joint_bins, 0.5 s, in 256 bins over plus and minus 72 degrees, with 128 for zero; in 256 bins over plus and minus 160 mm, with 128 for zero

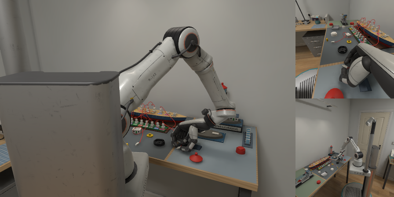R joints 50 47 96 -117 -89 104, 409 -230 2, -38 40 -83, 74 67 -2, 6, tips 25 47 154, 25 87 157, 9 62 105, -14 57 93, -30 55 84. Torso joints 554. Base. Camera -491 -192 534, 95 11 -29, 11 -99 -2

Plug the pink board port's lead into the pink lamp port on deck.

128 132 124 130 122 132 10 128 128 128 128 128 128 128 128 128 128 128 128 128 128 128 128 128 128 128
